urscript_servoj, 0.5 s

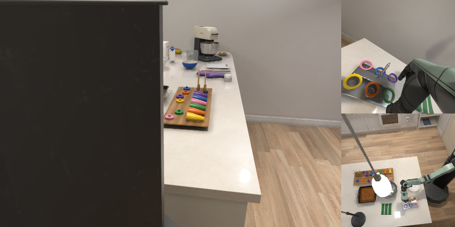R joints 36 52 64 35 -100 -59, 707 -307 141, -1 0 -100, 83 56 -1, 53, tips 19 5 149, 20 101 150, 8 53 90, -14 48 80. Torso joints 672. Base. Camera -439 104 588, 73 -57 -38, -62 -79 0
servoj([0.6299, 0.9051, 1.1189, 0.6089, -1.7498, -1.0305])
rq_move(138)
set_thumb([0.019, 0.005, 0.149])
set_index([0.020, 0.101, 0.150])
set_middle([0.008, 0.053, 0.090])
set_ring([-0.014, 0.048, 0.080])
set_torso([0.672])
set_base([0.000, 0.000, 0.0000])

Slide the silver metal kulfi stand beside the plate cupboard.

servoj([0.5786, 0.9926, 0.7908, 0.6359, -1.6249, -1.2851])
rq_move(178)
set_thumb([0.019, 0.014, 0.149])
set_index([0.020, 0.096, 0.150])
set_middle([0.009, 0.053, 0.090])
set_ring([-0.014, 0.049, 0.080])
set_base([0.000, 0.000, 0.0003])
